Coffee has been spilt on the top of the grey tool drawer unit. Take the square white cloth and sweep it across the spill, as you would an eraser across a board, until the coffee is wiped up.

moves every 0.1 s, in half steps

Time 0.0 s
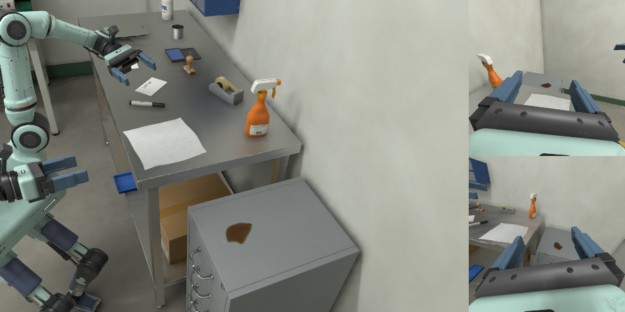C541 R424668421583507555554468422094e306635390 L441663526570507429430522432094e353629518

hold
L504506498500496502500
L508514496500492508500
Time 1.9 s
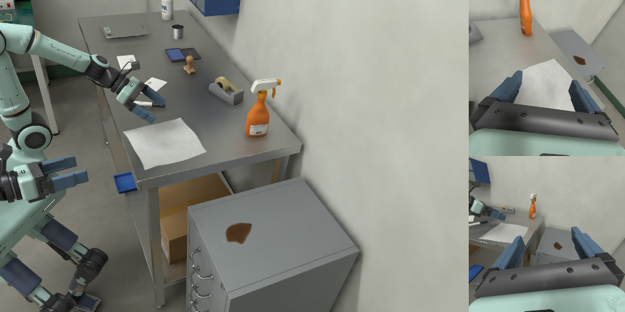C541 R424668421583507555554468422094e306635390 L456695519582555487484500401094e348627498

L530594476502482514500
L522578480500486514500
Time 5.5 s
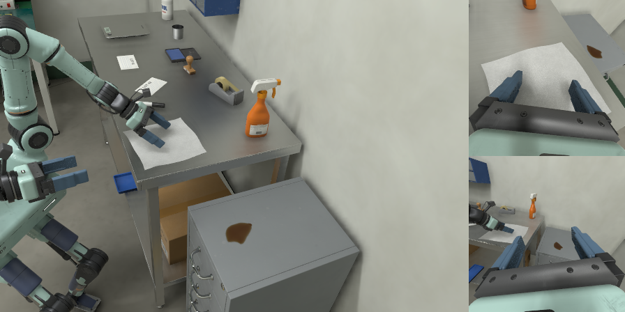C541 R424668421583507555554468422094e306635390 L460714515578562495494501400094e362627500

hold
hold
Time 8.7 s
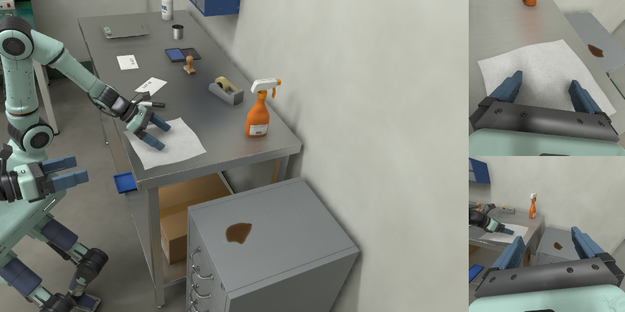C541 R424668421583507555554468422094e306635390 L460717515579561495494501400094e365628499

L500504500
hold
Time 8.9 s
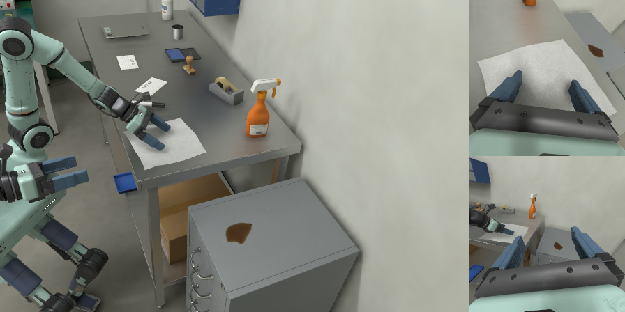C541 R424668421583507555554468422094e306635390 L460718515579561495494501400094e365628499

hold
hold
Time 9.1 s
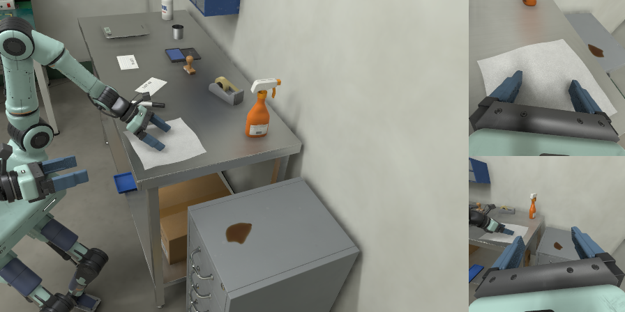C541 R424668421583507555554468422094e306635390 L461718515579561495494501400094e366628499

hold
hold
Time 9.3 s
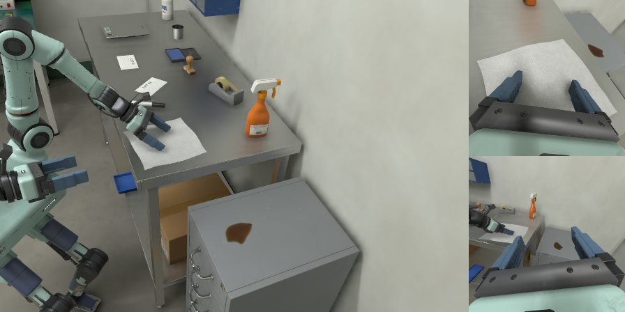C541 R424668421583507555554468422094e306635390 L460718515579561495494500400094e366628499

L500504500498500502500
hold
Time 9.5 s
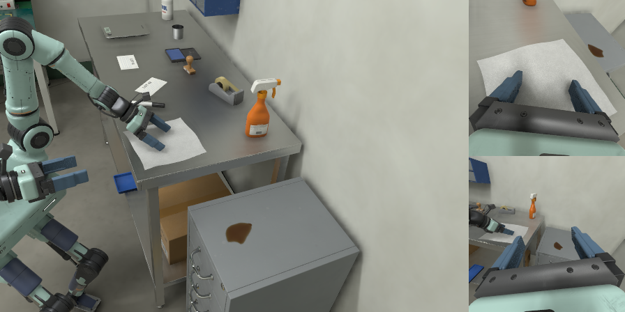C541 R424668421583507555554468422094e306635390 L460718515579561495494500400094e366628500

L500504500500502502482
hold
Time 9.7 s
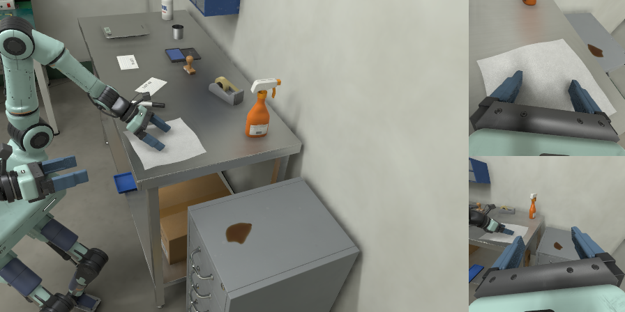C541 R424668421583507555554468422094e306635390 L460718515579561495493500400080e366628500

L498502500500500502490
L496504502500500502490
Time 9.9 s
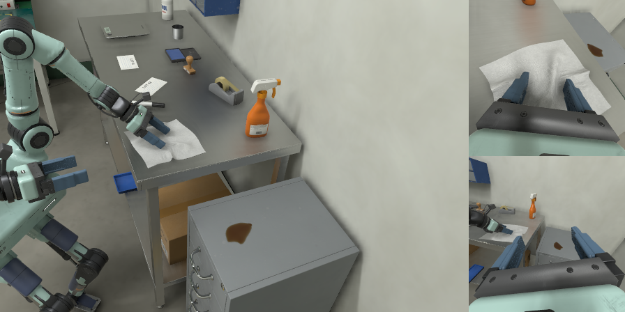C541 R424668421583507555554468422094e306635390 L460718515579561494493500400070e366628500

L494504502500500502490
L494504502500500500490
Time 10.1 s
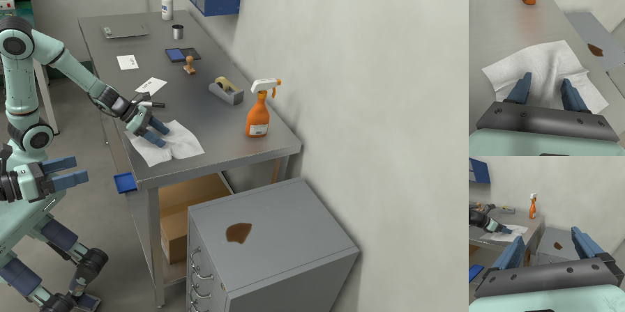C541 R424668421583507555554468422094e306635390 L460718515579562494493500400060e365628500

L494502500500500500490
L494504500500500500490
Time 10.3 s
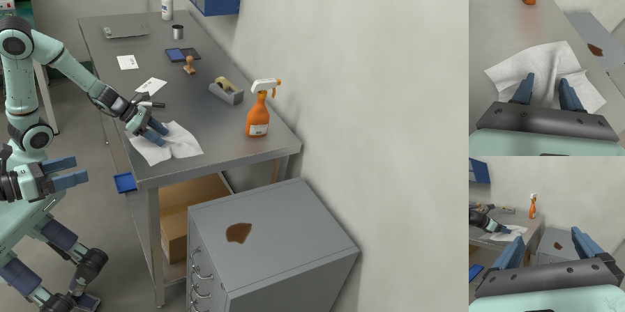C541 R424668421583507555554468422094e306635390 L460718515579561494493500400050e365628500

L494504500500500502490
L494504500500500502490
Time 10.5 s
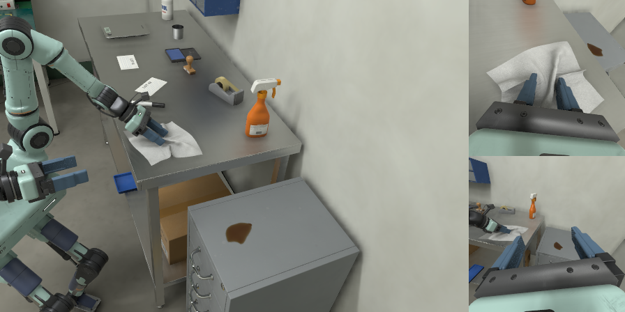C541 R424668421583507555554468422094e306635390 L459718515579561494493500400040e365628500

L494504502500500502490
L494504502500500502490
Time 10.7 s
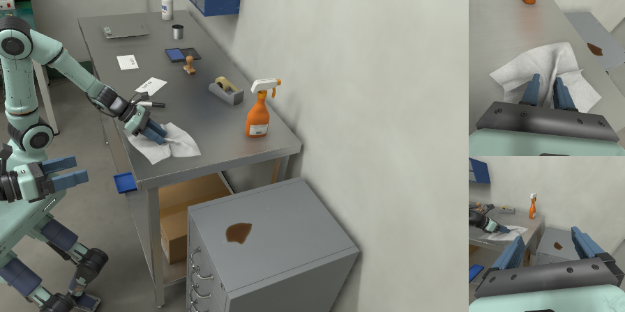C541 R424668421583507555554468422094e306635390 L459718515579561494493500400030e364628500

L494504502500500500490
L496504500500498500490
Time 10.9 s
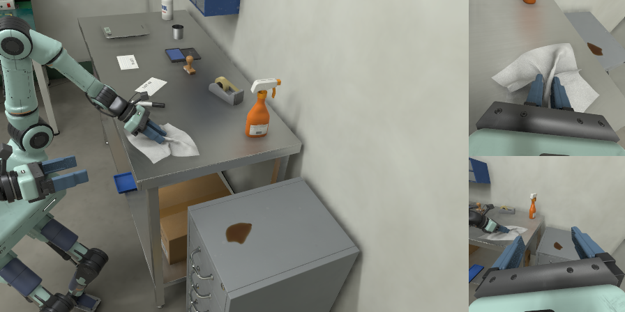C541 R424668421583507555554468422094e306635390 L458718515579561494493500400020e364628499

L496504500500498500490
L498504500500500502492
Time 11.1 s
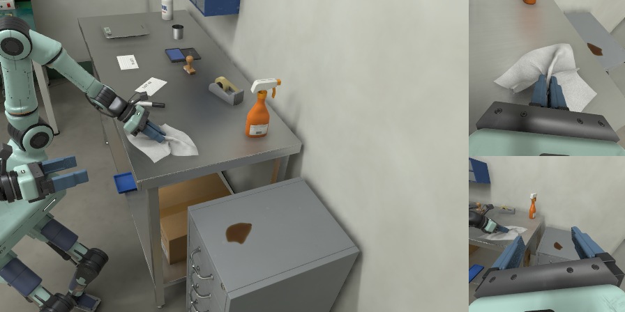C541 R424668421583507555554468422094e306635390 L458718515579561495493500400010e364628499

L498504502500500502495
hold
